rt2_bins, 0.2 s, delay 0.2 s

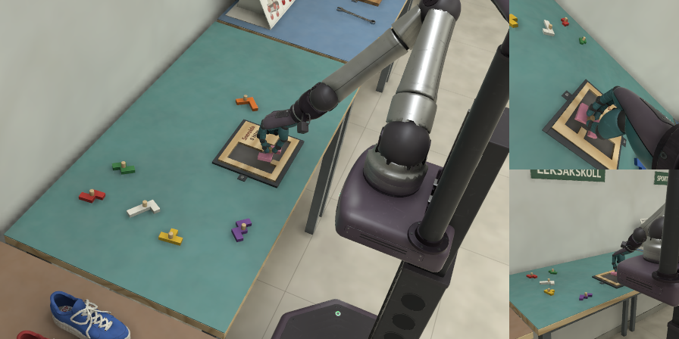R 404 -132 81, 0 1 -100, 99 12 0, 6, tips 15 36 124, 24 57 126, 6 57 125, -10 40 63, -22 39 57. Base. Camera 37 1152 1256, 22 -69 -69, -91 -39 11

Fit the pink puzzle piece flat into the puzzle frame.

0 129 111 124 128 129 119 247 128 128 128 128 128 128 128 128 128 128 128 128 128 128 128 128 128 128
